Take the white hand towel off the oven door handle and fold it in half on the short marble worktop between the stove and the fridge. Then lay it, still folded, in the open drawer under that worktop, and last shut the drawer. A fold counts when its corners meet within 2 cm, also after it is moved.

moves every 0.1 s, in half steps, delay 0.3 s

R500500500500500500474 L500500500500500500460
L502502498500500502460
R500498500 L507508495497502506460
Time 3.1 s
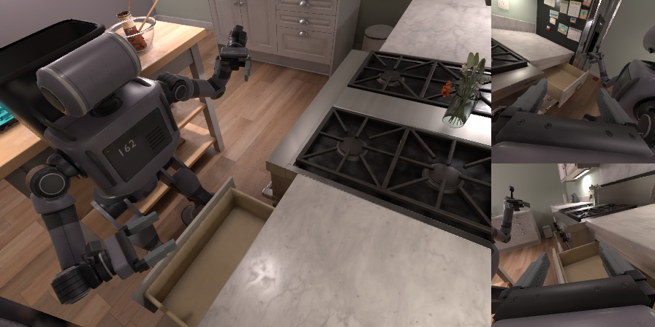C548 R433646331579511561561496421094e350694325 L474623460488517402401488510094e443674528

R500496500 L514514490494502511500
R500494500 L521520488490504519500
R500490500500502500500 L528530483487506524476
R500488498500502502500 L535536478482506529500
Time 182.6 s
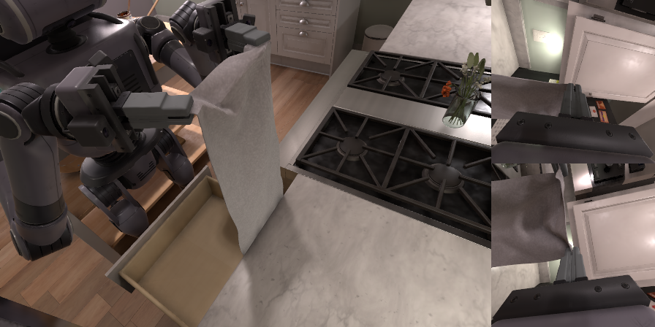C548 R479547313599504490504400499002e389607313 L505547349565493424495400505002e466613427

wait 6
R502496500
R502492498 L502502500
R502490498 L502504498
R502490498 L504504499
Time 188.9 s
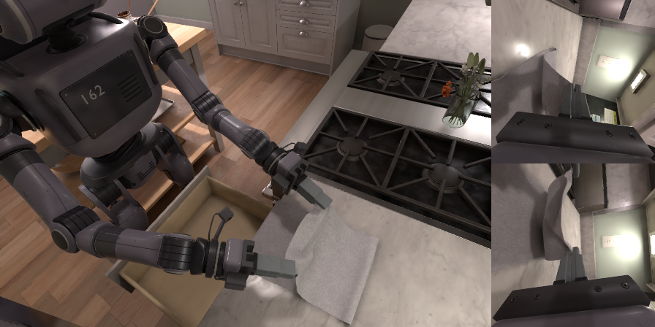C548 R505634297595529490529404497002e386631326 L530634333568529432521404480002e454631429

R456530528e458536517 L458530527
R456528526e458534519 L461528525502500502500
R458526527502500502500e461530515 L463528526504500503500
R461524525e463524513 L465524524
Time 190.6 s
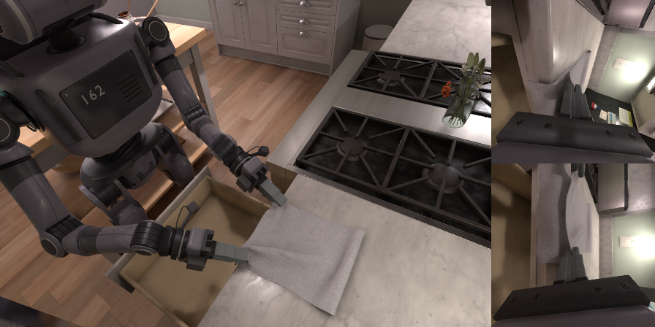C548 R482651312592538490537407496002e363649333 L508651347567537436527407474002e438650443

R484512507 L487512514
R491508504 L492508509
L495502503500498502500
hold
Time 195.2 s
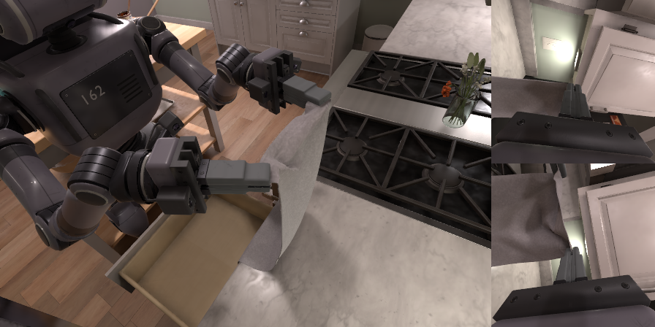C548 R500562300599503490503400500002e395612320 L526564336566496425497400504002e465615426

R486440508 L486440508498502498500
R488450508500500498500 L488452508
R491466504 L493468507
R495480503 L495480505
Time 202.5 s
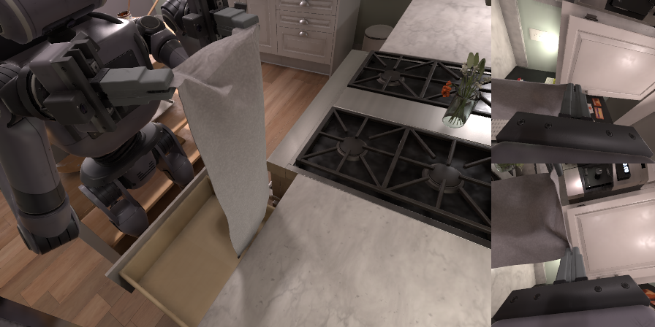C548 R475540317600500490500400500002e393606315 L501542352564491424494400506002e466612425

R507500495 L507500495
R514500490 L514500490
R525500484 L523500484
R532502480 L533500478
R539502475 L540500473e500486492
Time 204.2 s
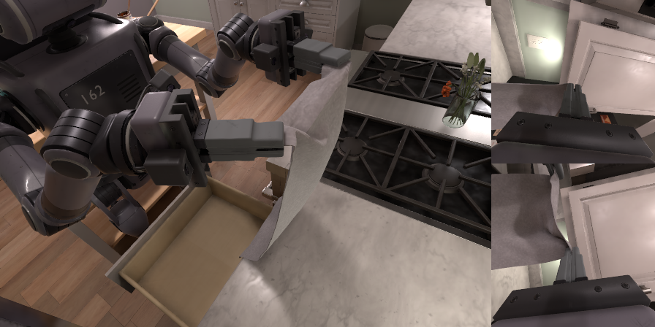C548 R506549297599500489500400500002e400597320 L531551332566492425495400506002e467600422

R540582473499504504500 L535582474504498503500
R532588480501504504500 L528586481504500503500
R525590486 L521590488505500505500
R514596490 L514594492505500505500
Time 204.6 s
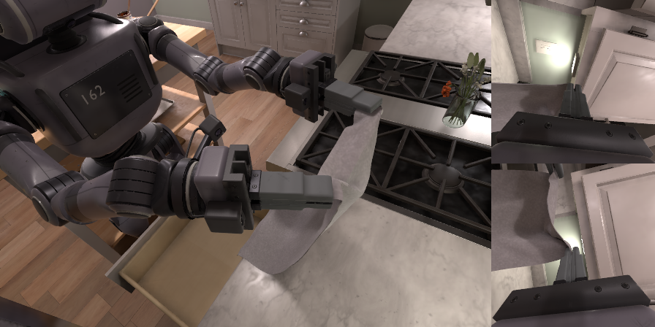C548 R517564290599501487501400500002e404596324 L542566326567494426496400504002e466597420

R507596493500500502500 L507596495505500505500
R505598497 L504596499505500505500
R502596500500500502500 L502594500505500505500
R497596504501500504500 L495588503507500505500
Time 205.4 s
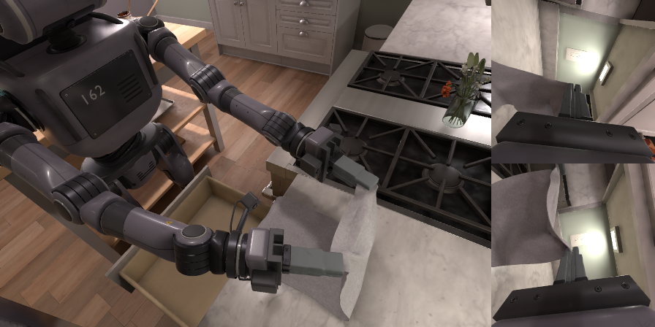C548 R522604286599505485505400499002e405605329 L546605323567505426503400497002e462603418

R449572535502494521500 L453570532515496515500
R444566536503496519500 L451566536514494513500e463572526
R442562538503498517500 L451560536512494512500e459564523
R444558538501500514500 L453556534510494512500e461556523
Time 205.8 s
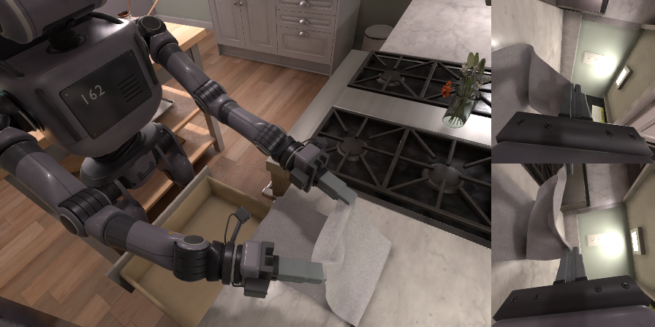C548 R516622291598517488517402498002e398619329 L540622327568518428512402487002e460619424

R446554537501500514500 L455554534508496510500e463550524
R449546531502500511500 L455548532507498507500e465544524
R454538528501500506500 L458540531505498505500e467540524
R456534528501498504500 L460534527504498503500
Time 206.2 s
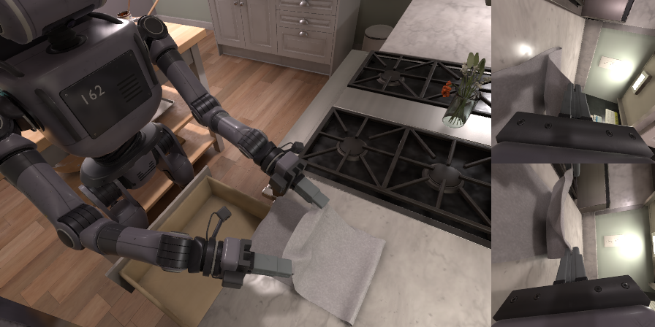C548 R504635299595530490530405497002e386634330 L529635335568530433522405479002e452633430

R456530526501498504500 L462530528504498503500
R459528525 L465528526
R463526524500500502500 L467526524502500502500
R472520517 L474522518
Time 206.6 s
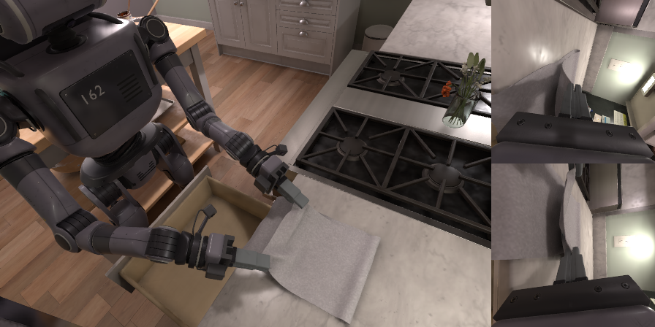C548 R494644305593535491535407496002e376643332 L520645341568535435526406476002e445643435

R482514511500500502500 L484514511
L491506504
R498504502
hold
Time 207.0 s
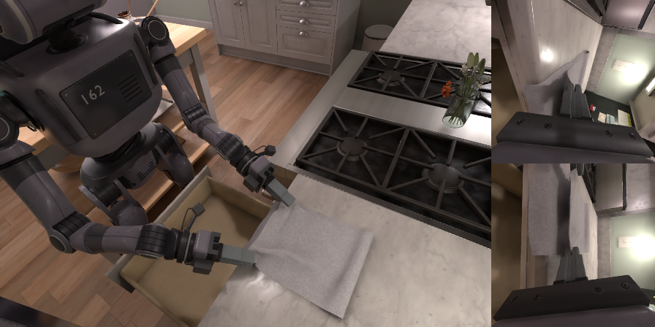C548 R486650310592537491537407496002e368648335 L513650346567537436527407474002e439648440

hold
R497500507 L497500507
R491500515 L493500515
R485500524 L489502526
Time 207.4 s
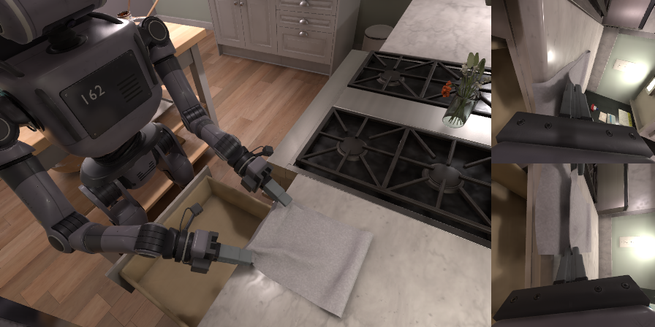C548 R485650311592537491537407497002e367648335 L511651346567537436527407474002e438649441

R483502527 L486504532
R481508527e485516526 L484510530
R484512521e485514524 L486512522
R487512514e487510514 L491512515
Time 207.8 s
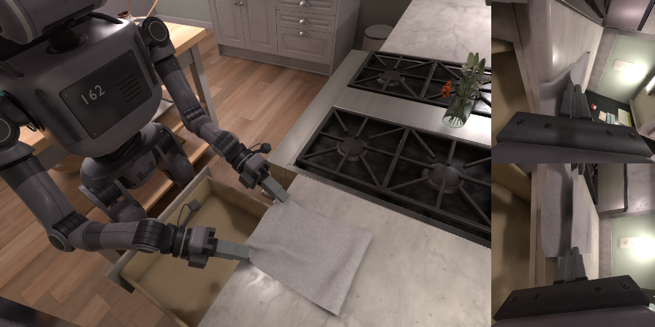C548 R482651314592537491537407497002e365650337 L509651350567537436527407474002e437650444

R492510509e491506506 L494510509
Re495502503
hold
L500500500
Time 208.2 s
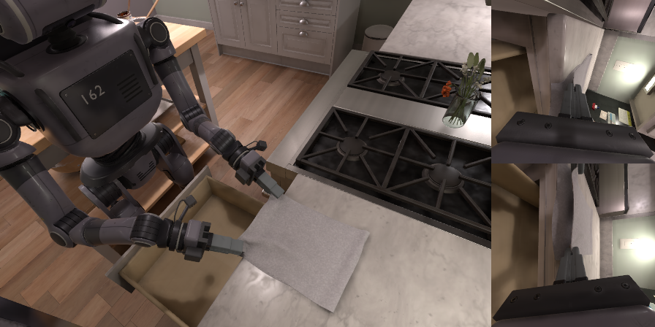C548 R479653318592537491537407497002e362653341 L507653355567537436527407474002e434653448

hold
R500500500500500500516 L500500500500500502516
hold
hold
hold
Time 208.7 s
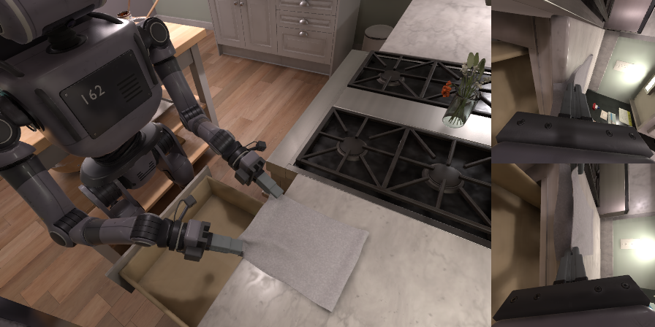C548 R479653319592537491537407497002e361653342 L506654355567537436527407474002e433654449

hold
hold
R498500500 L500500502
R492500500 L493500507500500498500
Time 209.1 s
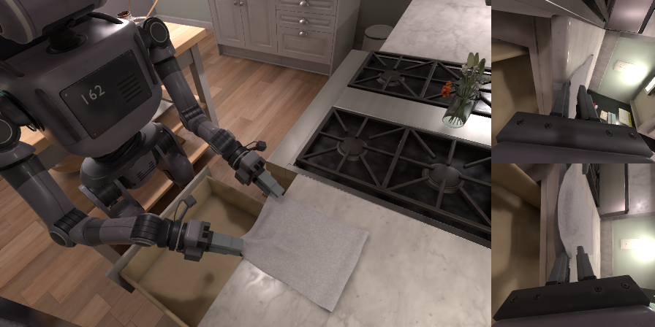C548 R479653319592537491537407497018e361653342 L506654355567538436527407474018e434654449

R481502503500500498500 L486502512498500498500
R473502505501500496500 L478502518496500497500
R468504506499500494538 L476504522497498495538
R476506508499500494500 L481506517497498495500
R485510505499500494500 L486508508495500495500e488508520
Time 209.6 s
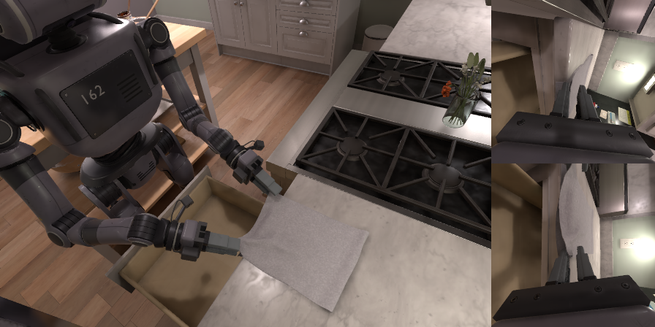C548 R476654319593537491536407497018e359653342 L504654357567536435526407475018e432654451

R493510505500500492500 L491510502495500495500e498506520
R497510506500500492500 L491512502495500495500e497504516
R499508504499500494500 L494508501495500495500
R500506502501500496500 L496506499
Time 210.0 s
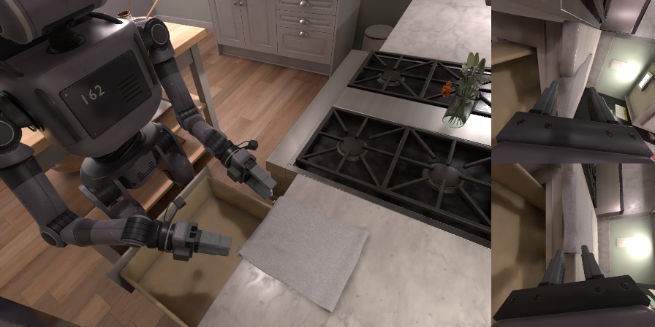C548 R472655320594532491532405497048e353655343 L500655359569532435523405478056e428657455

R500504502500500498500
L500502500
hold
hold
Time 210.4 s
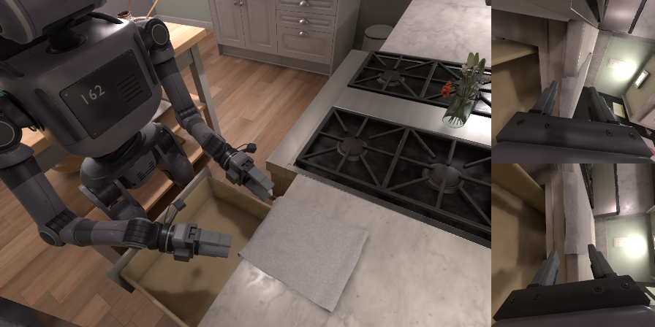C548 R472657321596528491528404497056e351656344 L499657360570528434520404481056e427657457

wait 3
Le511500506
Le524498515
L500500498498500500500e530498516
R504506499499504494500 L503502494495498495500e509500504
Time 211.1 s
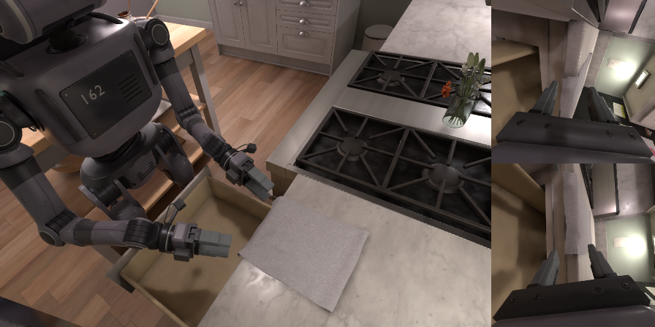C548 R472657321596528491528404497056e351656344 L499657360569528434520404481056e426657457

R511514496498506487500 L506510491492494490500
R517516495499508486500 L507512483490492490500e474500477
R523512494499508486500 L512512480492492490500e489496473
R530506493498506489500e529502520 L519506477493494493500e508492477
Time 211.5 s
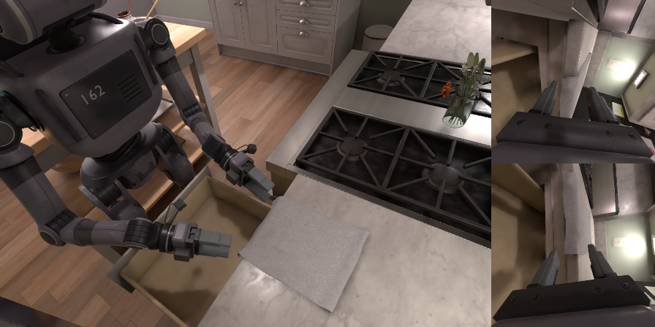C548 R472657321596526490526404497056e351656345 L500657359570526434519403482056e431657459

R532500492499504494500e532498512 L521502477495498495500e522490480
R530500493499502496500e530496504 L520498479497498495500e522490482
R523498496 L517498485e514492482
R513496496 L510494490
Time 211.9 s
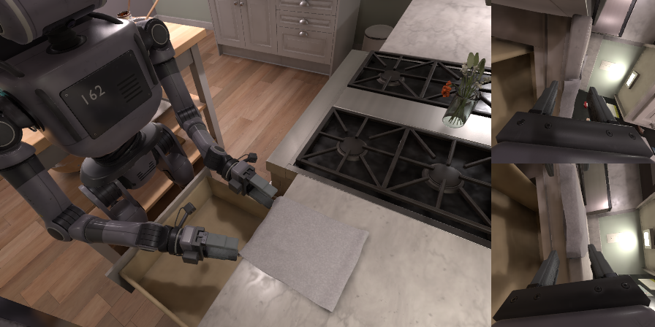C548 R477660320597517484516401497056e354657349 L502660355575517436513401489056e428656454

R504488499500500498500 L505490497
R500484500 L500484500
R496480501 L498476502
R493478503 L495470505
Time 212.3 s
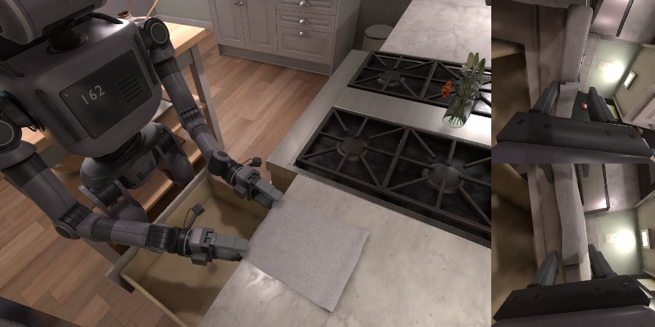C548 R482659319598515483514401498056e359656349 L506659352576515437511401491056e431655451

R491472506 L493464507
R489466506 L490458508
R489462506 L488454508
R491460506 L488452510
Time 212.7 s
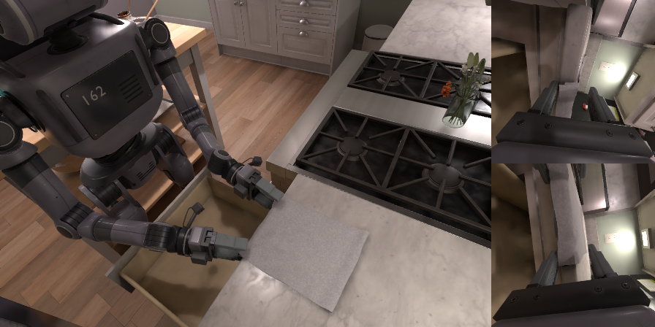C548 R482658319597516484515401497057e359656350 L506659352576517437513401489058e432655451

L488452510493500493507
hold
hold
hold
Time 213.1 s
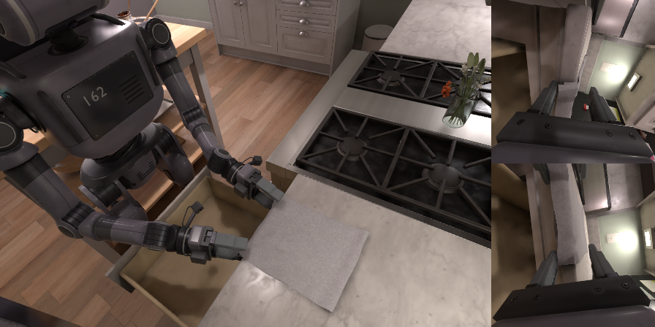C548 R482657319597518484517402496058e359657351 L506659352576519437515402488059e433655452

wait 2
R491472506 L490464508
R491482506 L490476508
R493496507 L493490507
R493506505 L493504505
R496522501 L495508503
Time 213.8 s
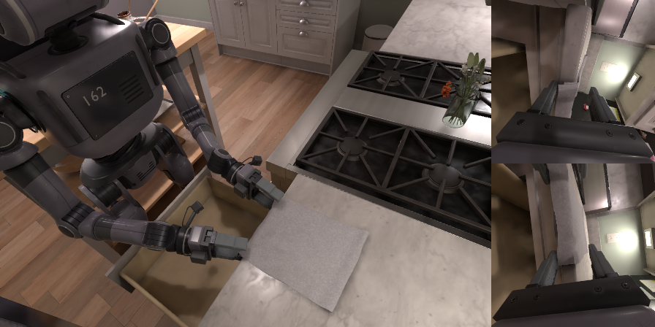C548 R482657319597517484517402496057e359656350 L506659352576518437514402489059e432655451

R500514500 L496508501500500498510
hold
hold
R500494500 L500494500500500502491
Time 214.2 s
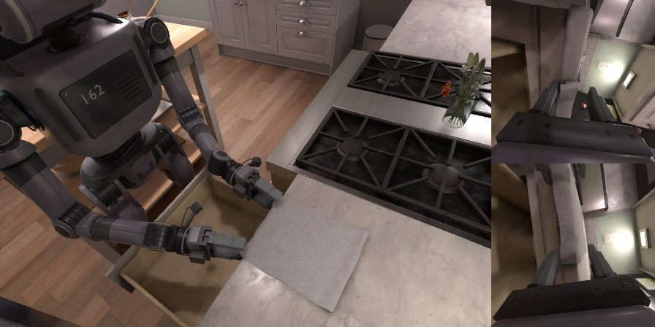C548 R481659320598514484514401498056e358656349 L505659352576514437511401492056e430655451

R500486500 L500486500
R500482500 L500480502500500500500
R498480500 L498480502
R498482502 L497482504
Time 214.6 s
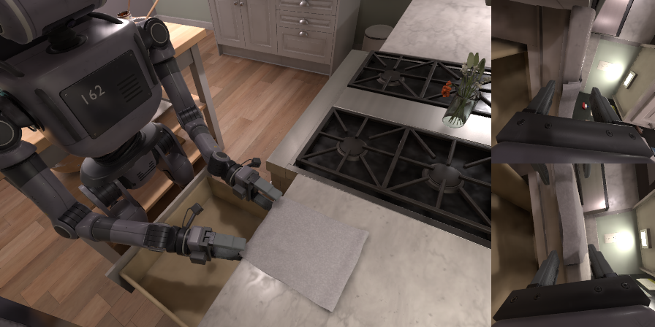C548 R481659320598514484514401498056e358656349 L505660352576514437511401491066e430655451

R495484503 L495482503
R495484503 L495484503
R498486500 L498486502
R500490500
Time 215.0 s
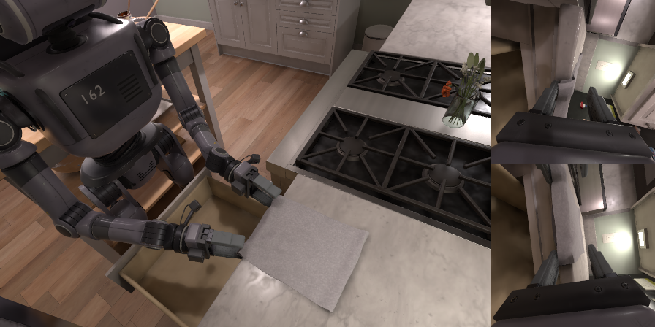C548 R480655320598514484514401498056e358657350 L505656353576514437511401491055e431655452

R500496500 L500496500
hold
hold
hold
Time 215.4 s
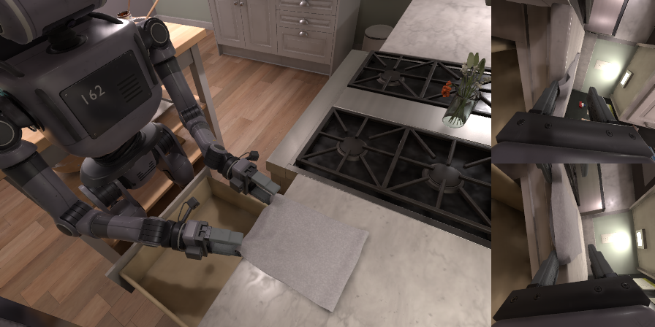C548 R480653320598514484514401498056e358657351 L504653353576514437511401491055e432655452

R502498498500500500486 L502498498500500500486
R502496498500500500472 L502496498500500500472
R502498498 L502498498
R502502498500500500460 L502502498500500500460
R500506498500500500460 L502506498500500500460
